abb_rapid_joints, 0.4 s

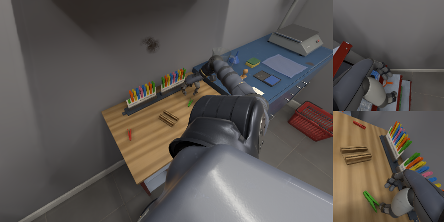R joints -27 53 46 68 91 -80 -72, 289 -652 72, -3 6 -100, 90 44 0, 37, tips 15 21 125, 24 73 125, 6 73 126, -10 41 66, -22 39 59. L joints 53 67 -55 111 49 -71 53, 551 350 211, 0 0 -100, -98 -19 0, 36, tips 15 -21 124, 24 -72 125, 6 -73 125, -10 -40 66, -21 -39 60. Torso joints 809. Base. Head -58 52. Camera 90 -64 664, 33 -53 -79, -85 -53 0
T_ROB_R: MoveAbsJ [-26.9,52.7,45.6,68.4,91.2,-80.2,-72.2], vmax, fine, tool0;
T_ROB_R: g_MoveTo 37.2;
T_ROB_R: Set_thumb [15.3,20.7,124.8];
T_ROB_R: Set_index [23.8,72.9,125.1];
T_ROB_R: Set_middle [6.3,72.8,125.5];
T_ROB_R: Set_ring [-10.1,40.7,65.6];
T_ROB_R: Set_little [-21.7,39.4,59.3];
T_ROB_L: MoveAbsJ [53.2,67.2,-55.0,110.7,48.6,-71.4,53.3], vmax, fine, tool0;
T_ROB_L: g_MoveTo 36.4;
T_ROB_L: Set_thumb [15.2,-21.1,123.9];
T_ROB_L: Set_index [23.7,-72.4,125.1];
T_ROB_L: Set_middle [6.4,-72.6,125.1];
T_ROB_L: Set_ring [-9.9,-40.4,66.1];
T_ROB_L: Set_little [-21.1,-39.5,59.7];
Set_torso [808.8];
Set_base [0.0,0.0,0.0];
Set_head [-58.2,51.8];

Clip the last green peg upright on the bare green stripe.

T_ROB_R: MoveAbsJ [-29.7,45.3,49.3,72.3,84.4,-69.2,-58.3], vmax, fine, tool0;
T_ROB_R: g_MoveTo 37.6;
T_ROB_R: Set_thumb [15.4,20.8,124.8];
T_ROB_R: Set_index [23.5,73.4,125.0];
T_ROB_R: Set_middle [6.3,72.8,125.6];
T_ROB_R: Set_ring [-10.1,40.7,65.7];
T_ROB_R: Set_little [-21.2,39.7,58.9];
T_ROB_L: MoveAbsJ [53.2,67.1,-55.0,110.7,48.5,-71.5,53.3], vmax, fine, tool0;
T_ROB_L: g_MoveTo 36.2;
T_ROB_L: Set_thumb [15.3,-20.6,123.9];
T_ROB_L: Set_index [23.7,-72.3,125.0];
T_ROB_L: Set_middle [6.3,-72.7,125.1];
T_ROB_L: Set_ring [-10.0,-40.5,65.7];
T_ROB_L: Set_little [-20.7,-39.5,59.7];
